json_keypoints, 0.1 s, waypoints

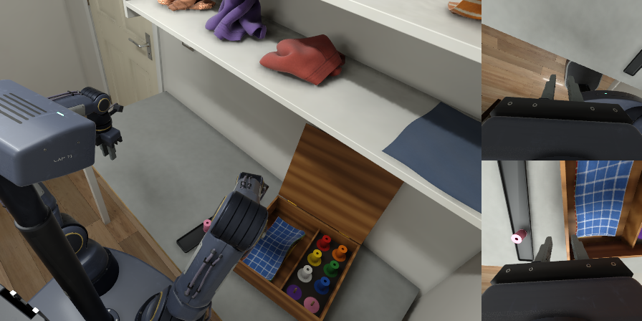R 420 -196 927, 0 -1 -100, -13 -99 1, 38. L 361 317 1042, 0 0 -100, 0 -100 0, 23. Base. Camera -142 -393 1835, 65 28 -70, 48 -87 10
{"right": {"points": [420.7, -195.1, 1046.6, 424.0, -167.4, 926.3, 416.3, -224.8, 926.8]}, "left": {"points": [361.3, 317.5, 1161.7, 361.3, 296.0, 1041.7, 361.3, 338.9, 1041.7]}, "base": [0.0, 0.0, 0.000]}

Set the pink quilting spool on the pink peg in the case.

{"right": {"points": [417.5, -106.3, 1046.6, 420.9, -77.5, 926.5, 413.1, -135.9, 926.7]}, "left": {"points": [361.9, 317.1, 1161.9, 361.8, 295.6, 1041.9, 361.9, 338.5, 1041.9]}, "base": [0.0, 0.3, 0.001]}
